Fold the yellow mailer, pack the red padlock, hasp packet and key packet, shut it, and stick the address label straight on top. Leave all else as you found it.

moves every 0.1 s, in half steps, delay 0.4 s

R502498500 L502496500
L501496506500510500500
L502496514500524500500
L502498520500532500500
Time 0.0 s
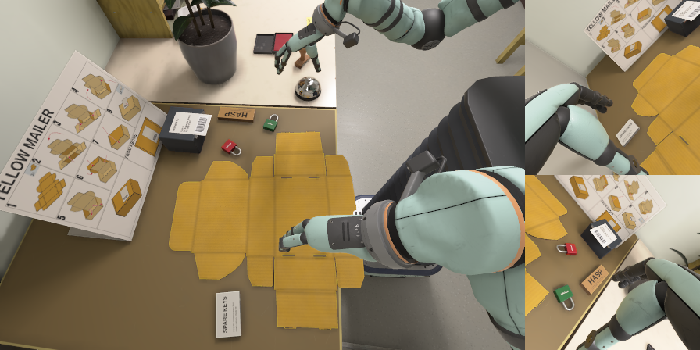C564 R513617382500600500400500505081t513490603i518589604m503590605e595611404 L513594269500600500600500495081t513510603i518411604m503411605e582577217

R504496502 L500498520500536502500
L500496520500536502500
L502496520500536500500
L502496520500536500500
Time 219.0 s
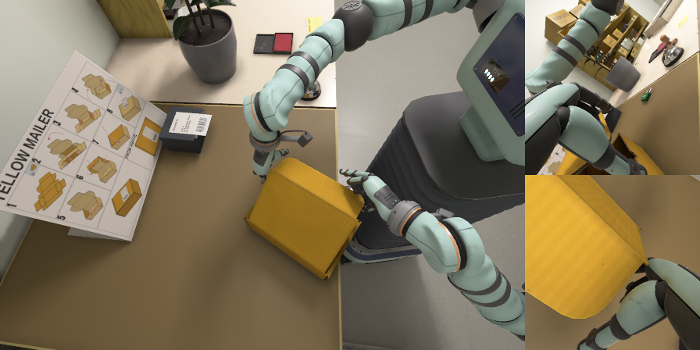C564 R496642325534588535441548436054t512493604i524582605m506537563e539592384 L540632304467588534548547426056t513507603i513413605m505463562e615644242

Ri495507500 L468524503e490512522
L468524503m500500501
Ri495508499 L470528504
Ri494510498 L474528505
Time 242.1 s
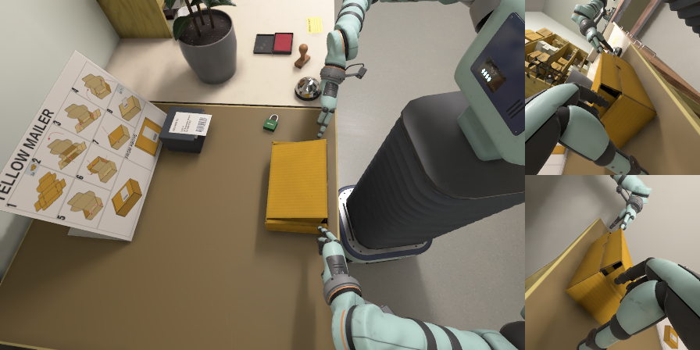C564 R529648361477595477480472406057t513493604i513587604m506537563e571613460 L521649274481594527504528404062t513511603i513409603m505463562e598627231

L506508502498500499500
R502498501
hold
hold
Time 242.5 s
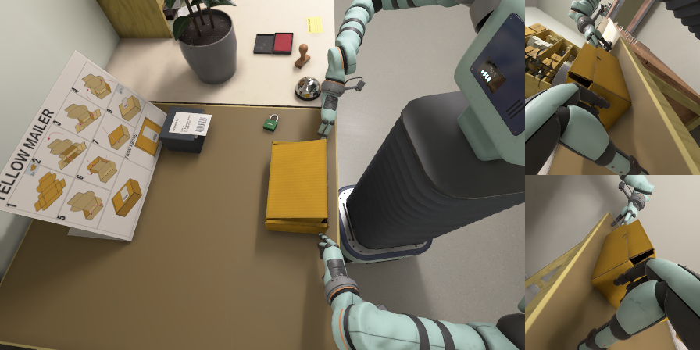C564 R531660361478595479479474406056t513493604i513586605m506537563e574620458 L523661274481595524505526403061t513511603i513411604m505463562e601632233

R501496496 L501496502
R500498494 L500496506
R500498492 L502496509
R500496492501500498500 L502492507
R497484497500500492500 L496482505500500492500
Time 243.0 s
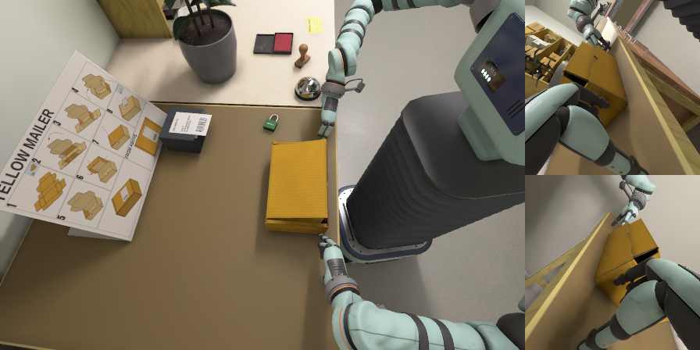C564 R531661361477595479479475405056t513493604i513586605m506537563e575621458 L523662274482595524505525403061t513511603i513411604m505463562e601632233

R492472500499500483500 L491470504499500483500
R487466501498500479500i500503499 L489466503497500480500
R485466500498500479500i500504499 L487464502498500479500i500497499
R485466502497500480500e477476493 L485464502500500479500i500496499
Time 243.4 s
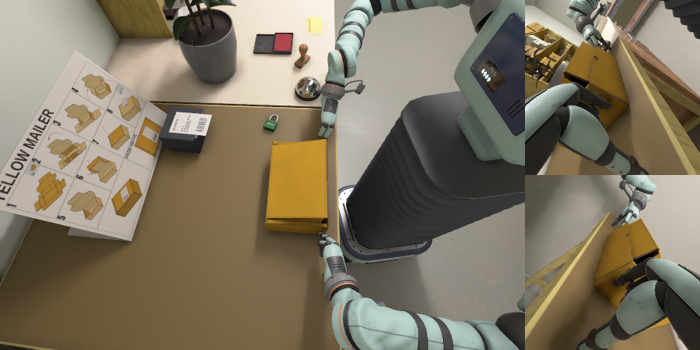C564 R531660359478595480479475405055t513493604i513583606m506537563e574622457 L523661275482595524505525403060t513511603i513412604m505463562e601632234

R485466502497500480500i500505498 L485466502500500479500
R483468501498500479500 L484466504497500480500i500495498
R480468503498500479500i500505498 L482468503497500480500
R479470502497500480500i500502499 L480470503498500479500i500498499
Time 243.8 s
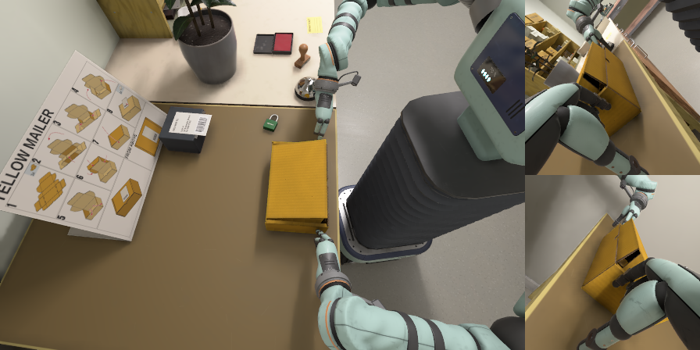C564 R528654359492597479476477406055t513493604i513583606m506537563e567614456 L521655275496597522508523403060t513511603i513413605m505463562e593626232

R479472502497500480500i500501500 L479472502498500479500
R478474504500500479500 L476472504499500481500i500499500
R476474504500500479500 L476472504499500481500i500499500
R474474503497500480500 L476476504497500480500
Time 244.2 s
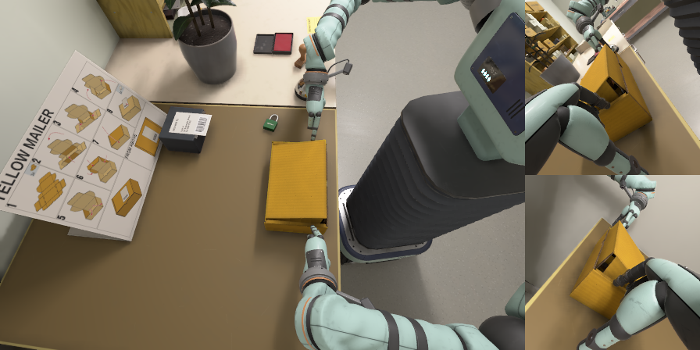C564 R525648359508597477472480406055t513493604i513585605m506537563e563609455 L518648275511597521511520403061t513511603i513411604m505463562e584618234

R477476502497500480500 L478478504497500480500
R487486501 L487484502
R498494501 L498492501499500498500i500499500
hold
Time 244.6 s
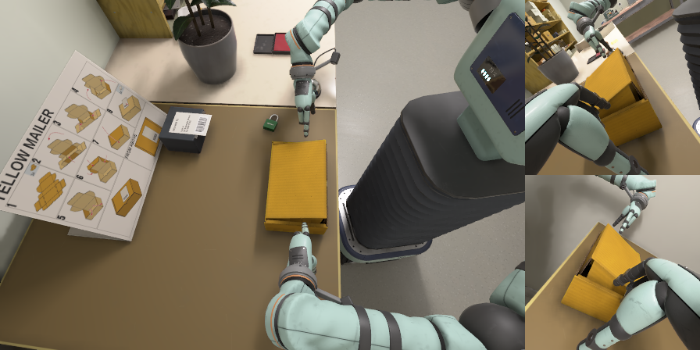C564 R520642360523594476470484406056t513493604i513585605m506537563e558606451 L512643276526594521514517403061t513511603i513411604m505463562e574610238

hold
hold
hold
R521514506502502515500 L517512490502500515500
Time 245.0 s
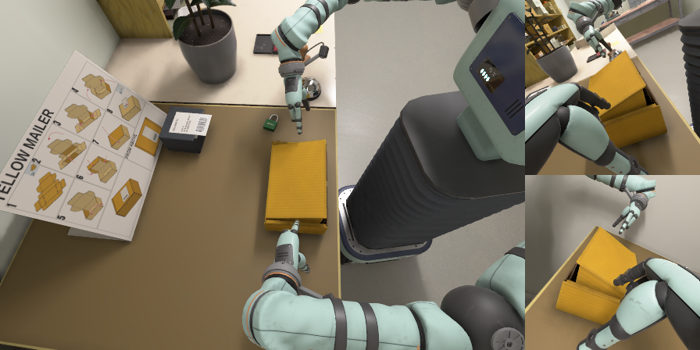C564 R516640360531592475468485406056t513493604i513585605m506537563e555605449 L509640276535592519516515402061t513511603i513412604m505463562e567605243

R541530510504502530500 L535528481504500530500
R548538506502502536500 L544536485504502537500
R544542500502500536500 L541542493504502537500
R537548496504500537500 L536548498504500537500
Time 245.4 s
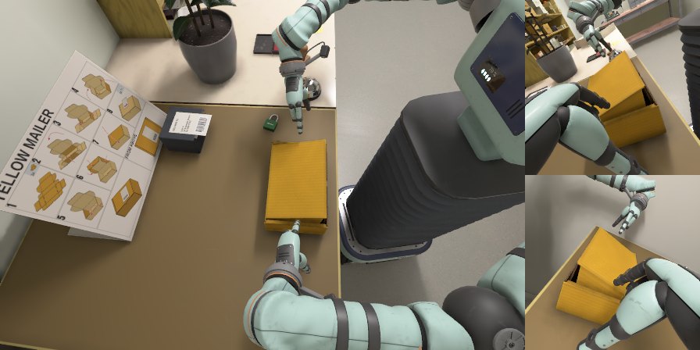C564 R516639360531592475468485406056t513493604i513585605m506537563e555605449 L509640276535592519515515402061t513511603i513411604m505463562e567605243

R533552495504500537500 L534552499502500536500
R533552495504500537500 L534552499502500536500
R533546495503500534500 L533546501503500534500
R521526493502500521500 L522526504502500521500
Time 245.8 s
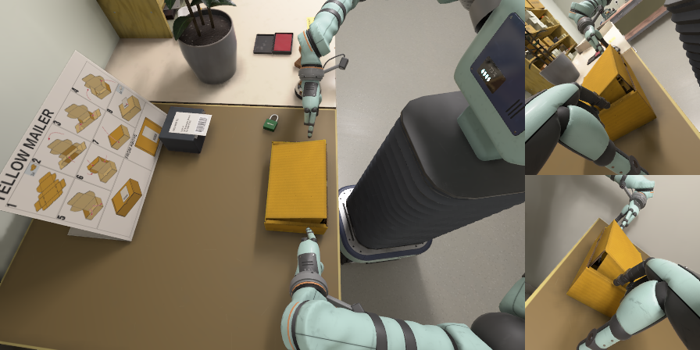C564 R523647361510597476471480406056t513493604i513585605m506537563e564609456 L515647274514597521511520403061t513511603i513411604m505463562e582617234

R506506493502500509500 L510508509
R498498491 L501500511
R498498491 L501498511
hold
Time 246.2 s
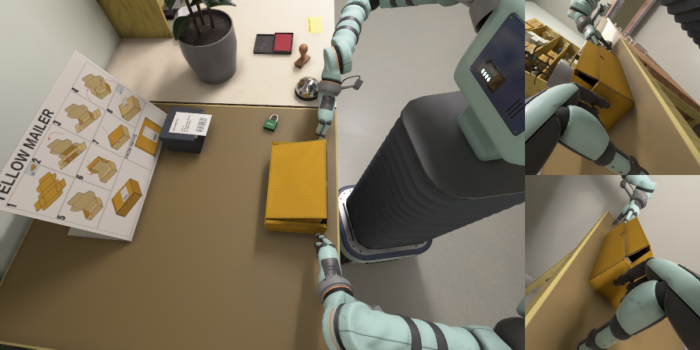C564 R530660360481596479477475406056t513493604i513585605m506537563e573619458 L522660273484596523504524403061t513511603i513411604m505463562e599629232

Ri500504499 Li500497499
R501498498i500506498 Li501495498
Li501495498
R501498498i501507498 Li501494498
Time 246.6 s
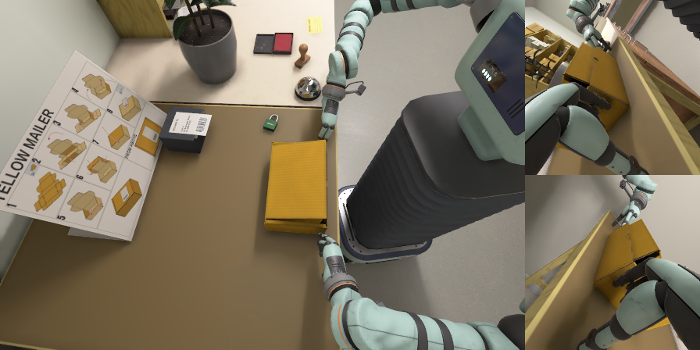C564 R531661358477595480478475406054t513493604i513582606m506537563e573622456 L523661275481595524504525403060t513511603i513414605m505463562e601631233

R502498494i501508497 L502498507i501494498
R498496491501500498500i501509497 L501496511501500498500i501493498
R494484492498500491500i501511497 L497484512501500490500i501492497
R489472495499500483500i501514496 L491472508499502483500i501489496
R486466498498500479500i501516495 L488466507497502480500i501486495
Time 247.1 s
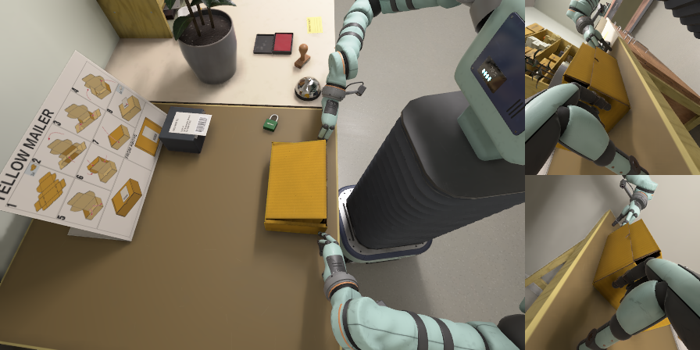C564 R531661358477595480478475406054t513493604i512581606m506537563e573622456 L523661275481595524504525403059t513511603i512414604m505463562e601631233

R485464500498498479500i501518494 L486464506498500479500i502484494
R485464500498498479500i501519494 L486462506498500479500i502483493
R486462498498500479500i501520493 L486462506498500479500i502482492
R482464497498500479500i501521492 L485464508498500479500i501480491
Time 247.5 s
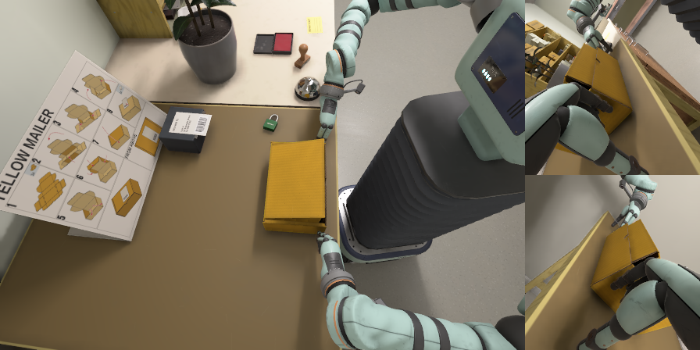C564 R530658357483596479477476406052t513493604i513577607m506537563e570619455 L522658276488596524505524403057t513511603i513419606m505463562e597629232

R480466496495500480500i501521492 L483466510500500479500i501479490
R478466498495500480500i501522491 L479468509500500479500i502478490
R478468498498500479500i502523491 L476468510498500479500i502477489
R476470497498500479500i502524490 L476468510498500479500i502477488
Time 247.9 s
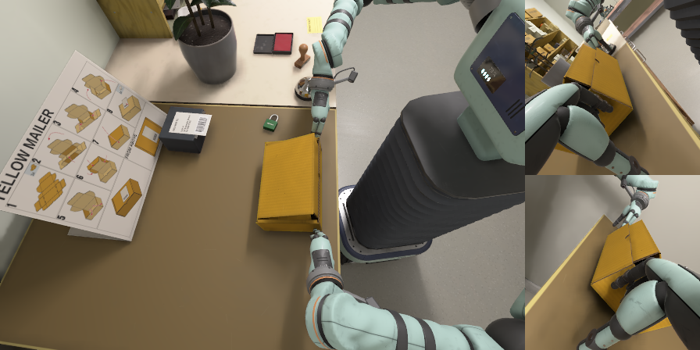C564 R527651358499598478473479406053t513493604i513579607m506537563e564611455 L519651276503598521509521403057t513511603i513418606m505463562e588621232

R474470497496500478500i502524489 L476470512500500479500i502476488
R474472497496500478500i502525489 L476472512500502479500i503475487
R476474495497500480500i502526488 L476474512499502481500i503474486
R487482494 L487482511499500487500i503474486
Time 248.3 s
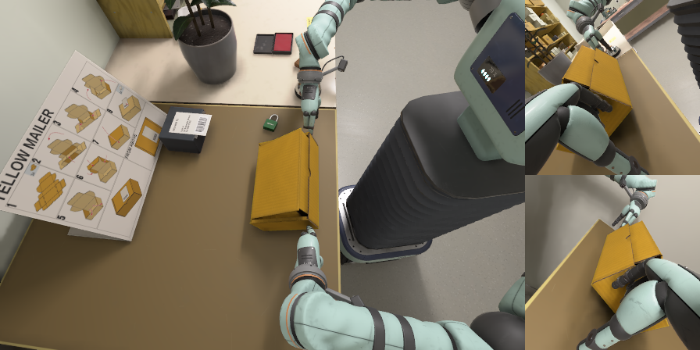C564 R522645358514596477470482406053t513493604i512580606m506537563e559607453 L515645276518596520512518402058t513511603i513417606m505463562e578613235

R498490493499500496500i503526487 Li503473485
Ri503527487 Li504472484
R505494491i503528486 L504494509i504472484
Li504472484
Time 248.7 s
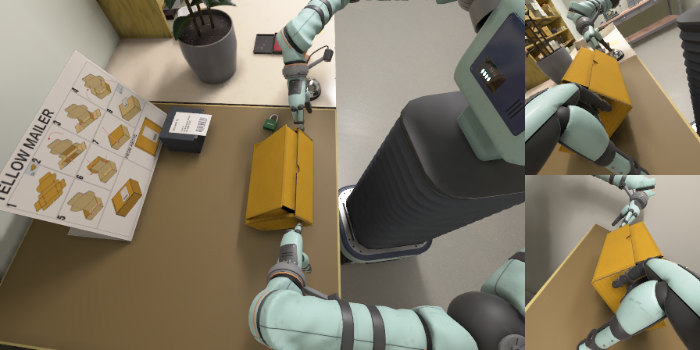C564 R517640359529592475467485407054t513493604i512581606m506537563e555604449 L509640277533592519515515402058t513511603i512416605m505463562e568606243

Ri504529485 Li504472484
Ri504529484
Li505472483
R500492492499498498500i504529484 L501492513501502498500i505472483
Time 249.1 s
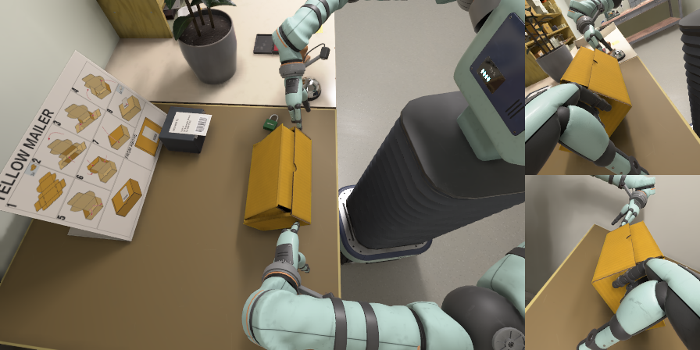C564 R516640359531592475466486407054t513493604i512581606m506537563e555604449 L509640276535592519516514402059t513511603i512415605m505463562e567605243

R494490492498498493500 L494490513500502494500i505471483
R488486492496498491500i504529484 L488486513501502490500
R486486492497500489500i504530484 L485486515501500488500i505472483
R498492491497500495500 L498492514501500496500i505472483e485500525
R522506490501498513500 L521506512501502513500i505471483e527538477
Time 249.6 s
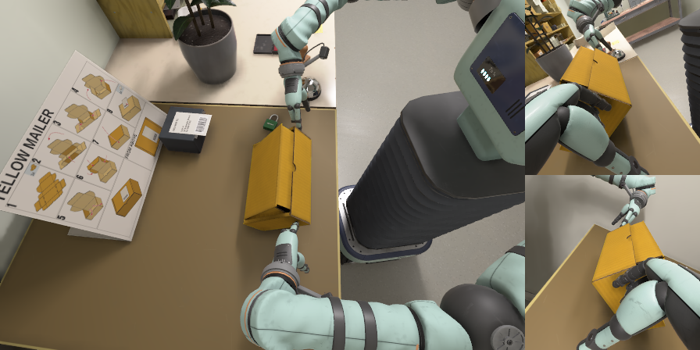C564 R516639359532591476467487407054t513493604i512582606m506537563e555604449 L508640276536591519516514402059t513511603i512415605m505463562e566604244

R539516486501498525500i504530484 L539516509503502526500
R544518484501500527500 L546520507504502528500i505471482
R542520485501500527500 L544522506504502528500
R537526488501498527500i504530483 L537526509504502528500i505471482
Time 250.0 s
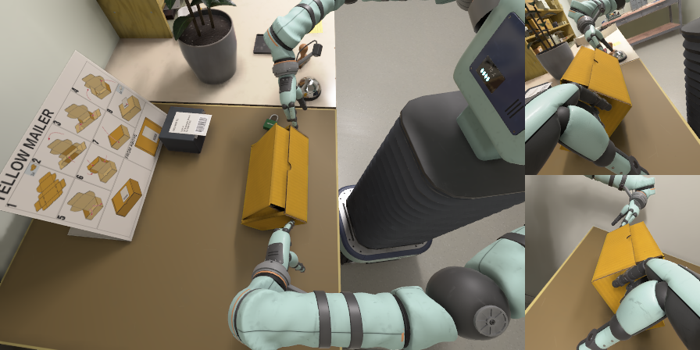C564 R514639360536590475466487407054t513493604i513582606m506537563e553603447 L506639277540590519517513402059t513511603i513415605m505463562e562602250

R532530488501498527500 L533530509505502526500
R532532488501498527500 L532532511505502526500i505471482
R530532488501498527500i504530483 L530532511505502526500
R529532487501498527500 L528534510505502526500
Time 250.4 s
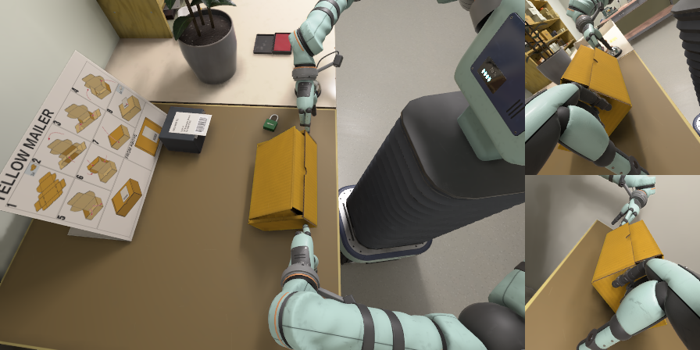C564 R522645359516596477469483407054t513493604i513582606m506537563e559605452 L514645276520596519513517402059t513511603i513415605m505463562e576613238

R524530488501498525500 L524532511505502524500
R520526489500498521500 L520528512505502520500i504471482
R516524488499498516500i504530483 L516524511503502518500i504471482
R513522489500498515500 L511522512502502515500i504471482
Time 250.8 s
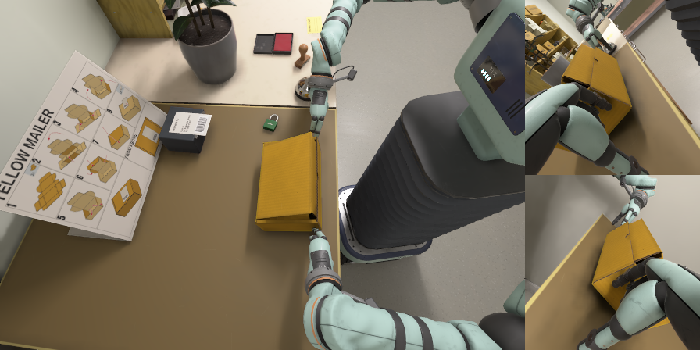C564 R527653358496598479473478406054t513493604i513582606m506537563e564610456 L520653275500598521509521403059t513511603i513415605m505463562e588623234

R510516493501498513500 L508516509502502513500i504471482
R508504500 L506506502
R505498505 L503500497
R504496509 L502498494i503475483
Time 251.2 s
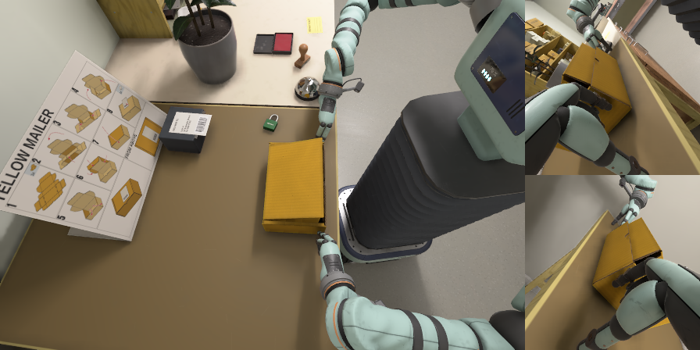C564 R530659358481596480477476406054t513493604i513582606m506537563e570617456 L523659275485596523506524403059t513511603i514415605m505463562e598631235

R501482511501500496500i504523486 L502492494501500498500i503478485
R498450508501500490500i503518488 L502482499502500494500i503483488
R496426505502502484500i502514490 L504476501502498492500i503488491
R494418507503504482500i501511492e468442503 L503476503503498490500i502492494
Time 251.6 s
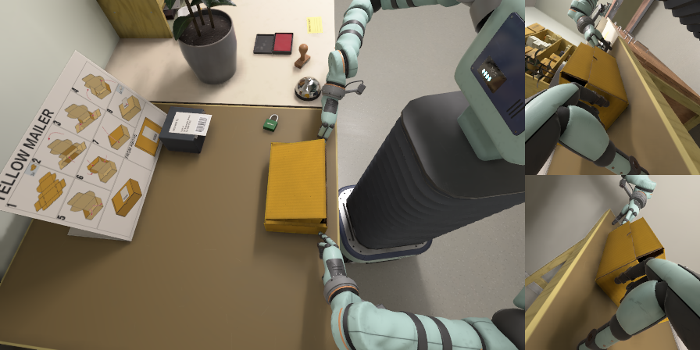C564 R531661360477595480478475406058t513493604i513590603m506537563e573619458 L523661273481595524504525403063t513511603i514407602m505463562e601634235

R492422500503504482500i501507495 L502474501505498491500i501496496
R486430484503504482500i501503497 L502472499505498491500i501499499
R479444463504504487500i500501499 L504474499503496490500i500502500
R474468445504506495500i499492503 L503476497502496492500i499507504
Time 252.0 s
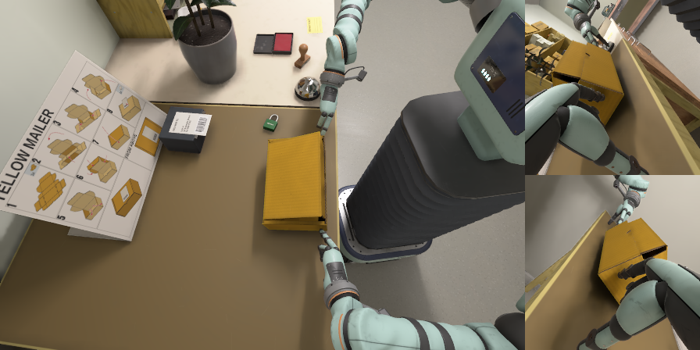C564 R530650363485597482475478406062t513493604i514599600m506537563e570611460 L523658272485595526507527404068t513511603i514397597m505463562e600632233

R471488434502506499500i498488505 L503474497504498493500i498510505
R470492429502506499500i499490504 L503474497505498491500i499509504
R477494443 L502478499504498493500i499506503
R491496473
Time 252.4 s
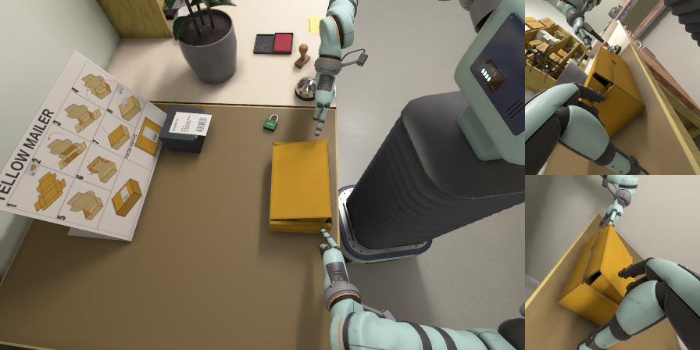C564 R526638357495599485469484406062t513493604i514598600m506537563e561602456 L524653272491596528511529405067t513511603i515400599m505463562e599628232

R501496496
hold
hold
hold
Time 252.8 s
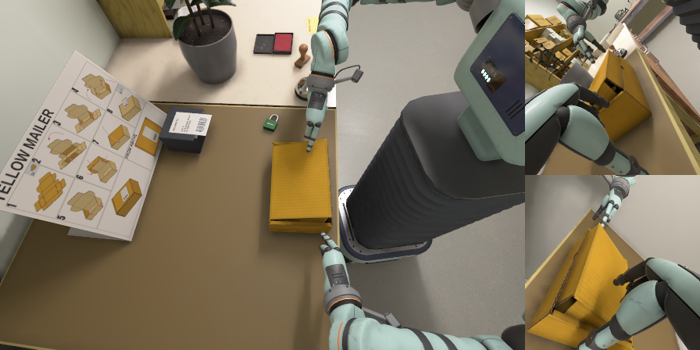C564 R521637345496599487466486407056t513493604i513585605m506537563e551604443 L524649271495595530514531406062t513511603i513409603m505463562e597626230

R503514503500498500500
R505528505500496500500
R507530506500496500500 L502496501
R507526504500496500500
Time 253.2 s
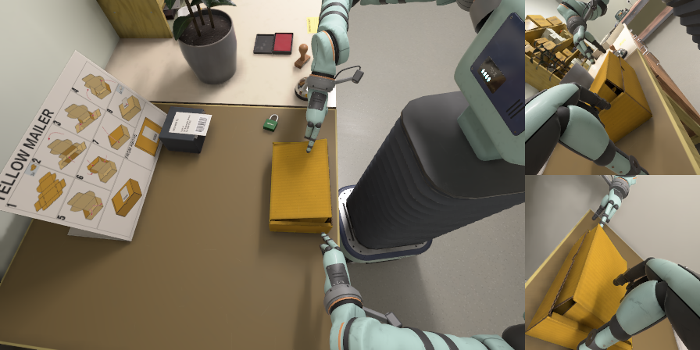C564 R521637344495599486466486407056t513493604i513585605m506537563e550604442 L524649271495595531514531406060t513511603i513412604m505463562e597625230

R508524502
R506522502
R506522500
R506520500i499499500
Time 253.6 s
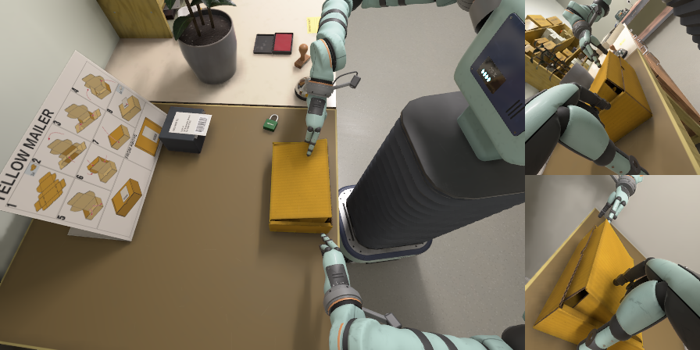C564 R521643345496599486469486406056t513493604i513585605m506537563e552607443 L524649271495595531514531406060t513511603i513412604m505463562e597625230

R504512501
hold
hold
Ri501501500
